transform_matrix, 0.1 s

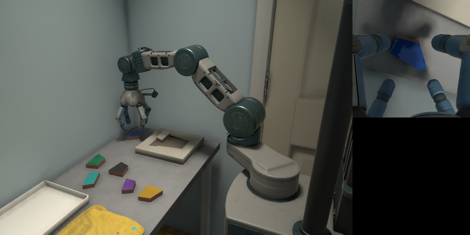R 671 -162 65, -1 0 -100, 39 92 -1, 82, tips 0 -51 157, 50 0 157, 0 50 157, -51 0 158. Camera -19 801 579, 42 -82 -38, -89 -45 -2
matrix: -0.919 0.393 -0.009 0.671 0.393 0.919 -0.002 -0.162 0.008 -0.005 -1.000 0.065; gripper: 0.082; thumb: 0.000 -0.051 0.157; index: 0.050 0.000 0.157; middle: 0.000 0.050 0.157; ring: -0.051 0.000 0.158

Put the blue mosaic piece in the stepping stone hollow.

matrix: -0.917 0.400 -0.001 0.678 0.400 0.917 -0.001 -0.162 0.000 -0.001 -1.000 0.060; gripper: 0.083; index: 0.051 0.000 0.157; middle: 0.000 0.051 0.157
